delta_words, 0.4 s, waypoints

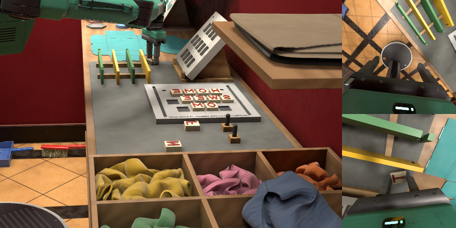R -47 606 2137, -1 100 0, -53 0 85, 41. L -363 352 1948, 0 100 0, 73 0 -68, 110. Base. Camera 636, 1 37 93, 100 -4 0

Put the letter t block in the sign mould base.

R right 2 up 53 near 16 cw 7 close 10 L right 0 tipaway 0
